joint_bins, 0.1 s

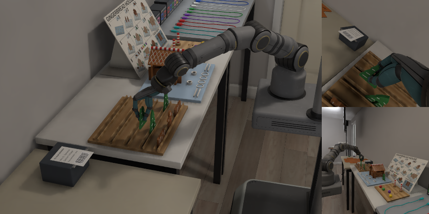R joints -56 52 -16 51 -12 46 60, 519 454 935, 0 21 -98, 100 -1 0, 2, tips 13 31 104, 17 46 105, 3 45 105. Torso joints 487. Base. Camera 104 1679 1734, 24 -83 -51, -96 -26 -2

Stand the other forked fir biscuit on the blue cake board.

137 122 131 136 131 122 118 0 128 128 128 128 128 128 128 128 128 128 128 128 128
